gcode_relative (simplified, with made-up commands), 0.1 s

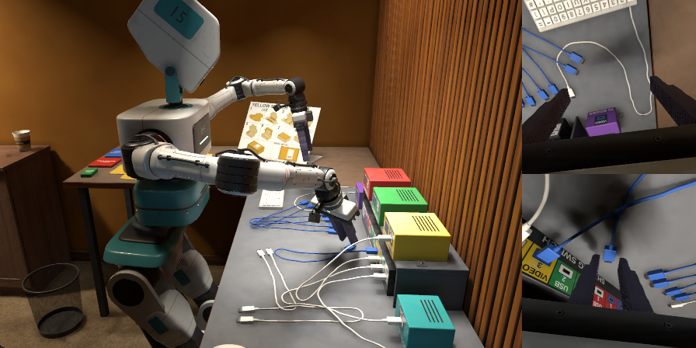R 591 -80 42, 34 37 -86, -73 69 0, 30. L 469 340 182, 21 -2 -98, 9 100 0, 128. Base. Camera 453 -1187 634, -10 94 -33, 99 10 -2

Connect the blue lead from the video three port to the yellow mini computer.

T1 G91 G1 X1.2 Y1.1 Z-7.1 A-0.2 B0.0 C-0.2 S29.7
